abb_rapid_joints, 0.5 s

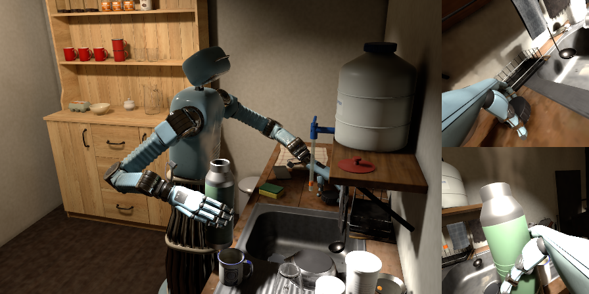R joints -43 23 58 130 98 -50 14, 267 -444 178, 48 61 -63, 83 -54 11, 92, tips 16 32 128, 25 140 128, 6 141 128, -12 138 122, -27 149 107. L joints 51 38 -54 100 22 -61 53, 596 22 29, 0 0 -100, -96 30 0, 72, tips 16 -47 129, 25 -135 128, 6 -135 127, -11 -129 122, -28 -131 106. Torso joints 388. Camera 616 -1446 795, -30 89 -35, 95 30 -3
T_ROB_R: MoveAbsJ [-43.2,22.8,58.1,129.7,98.3,-49.6,13.7], vmax, fine, tool0;
T_ROB_R: g_MoveTo 91.9;
T_ROB_R: Set_thumb [16.1,32.3,128.2];
T_ROB_R: Set_index [24.6,140.3,128.0];
T_ROB_R: Set_middle [6.2,140.9,128.1];
T_ROB_R: Set_ring [-11.6,138.3,122.3];
T_ROB_R: Set_little [-27.2,148.9,106.7];
T_ROB_L: MoveAbsJ [50.5,38.3,-54.5,100.3,21.9,-61.4,53.5], vmax, fine, tool0;
T_ROB_L: g_MoveTo 71.7;
T_ROB_L: Set_thumb [15.7,-46.7,129.0];
T_ROB_L: Set_index [24.7,-134.6,127.8];
T_ROB_L: Set_middle [6.1,-135.2,127.4];
T_ROB_L: Set_ring [-11.2,-129.2,122.2];
T_ROB_L: Set_little [-27.5,-131.4,106.5];
Set_torso [387.6];

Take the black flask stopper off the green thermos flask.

T_ROB_R: MoveAbsJ [-35.8,29.4,48.7,131.2,97.2,-50.4,15.5], vmax, fine, tool0;
T_ROB_R: g_MoveTo 76.8;
T_ROB_R: Set_thumb [17.8,47.2,130.2];
T_ROB_R: Set_index [24.3,124.8,129.1];
T_ROB_R: Set_middle [6.0,130.5,127.6];
T_ROB_R: Set_ring [-10.8,135.0,123.2];
T_ROB_R: Set_little [-27.4,149.8,106.8];
T_ROB_L: MoveAbsJ [50.5,44.6,-50.4,117.4,24.7,-75.7,58.8], vmax, fine, tool0;
T_ROB_L: g_MoveTo 56.8;
T_ROB_L: Set_thumb [16.0,-57.3,129.1];
T_ROB_L: Set_index [23.7,-121.9,128.6];
T_ROB_L: Set_middle [6.2,-126.4,127.2];
T_ROB_L: Set_ring [-11.2,-128.6,122.2];
T_ROB_L: Set_little [-27.6,-131.3,106.5];
